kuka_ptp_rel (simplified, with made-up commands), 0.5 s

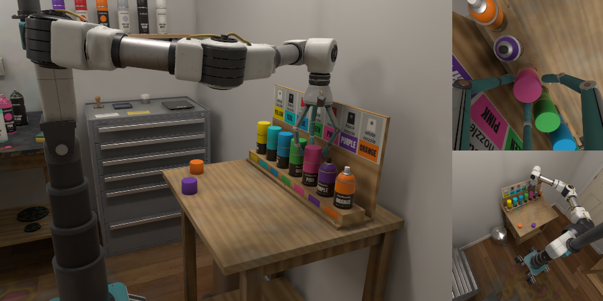R joints 83 36 -81 70 83 -92 -86, 704 -292 1004, 0 0 -100, -49 87 0, 57, tips 0 -35 199, 30 19 199, -30 17 199. Torso joints 441. Base. Camera 50 -1131 1364, 38 87 -33, 92 -40 1

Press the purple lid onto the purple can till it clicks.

PTP_REL {A1 2.41, A2 1.68, A3 -0.42, A4 4.11, A5 1.84, A6 -1.92, A7 2.52}
GRIP(61.3)
